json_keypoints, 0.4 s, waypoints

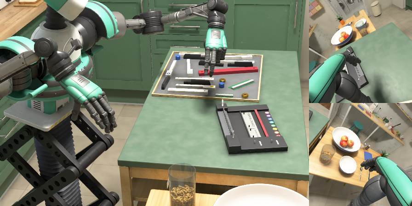R 403 -332 270, 1 0 -100, 100 1 1, 96, tips 15 -12 123, 21 106 124, 4 106 125, -13 107 122, -28 104 102. L 460 324 168, -12 -5 -99, -42 91 0, 96, tips 15 12 123, 24 -105 124, 6 -106 125, -10 -40 66, -22 -39 60. Base. Camera 1098 -1283 915, -42 78 -46, 89 45 -4
{"right": {"points": [402.1, -332.0, 389.7, 344.8, -332.3, 269.4, 460.8, -331.3, 270.1], "thumb": [15.0, -12.1, 123.1], "index": [21.1, 105.7, 124.2], "middle": [4.0, 106.3, 125.3], "ring": [-12.5, 106.7, 121.6], "little": [-28.1, 104.4, 102.2]}, "left": {"points": [475.2, 330.7, 286.9, 436.2, 377.1, 168.2, 484.8, 271.8, 167.7], "thumb": [15.1, 12.3, 123.0], "index": [23.9, -105.4, 124.3], "middle": [5.9, -106.2, 125.3], "ring": [-10.0, -39.8, 66.0], "little": [-21.6, -38.8, 59.7]}, "base": [0.0, 0.0, 0.000]}

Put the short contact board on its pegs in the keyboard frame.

{"right": {"points": [401.9, -332.1, 389.4, 344.6, -332.3, 269.1, 460.6, -331.3, 269.7], "thumb": [14.9, -12.0, 123.1]}, "left": {"points": [497.8, 419.0, 265.9, 483.5, 472.9, 144.8, 514.1, 361.0, 147.0], "thumb": [15.0, 12.0, 123.1], "index": [23.5, -105.6, 124.3], "middle": [5.5, -106.2, 125.3], "ring": [-10.1, -39.9, 66.6], "little": [-21.4, -38.8, 59.6]}}
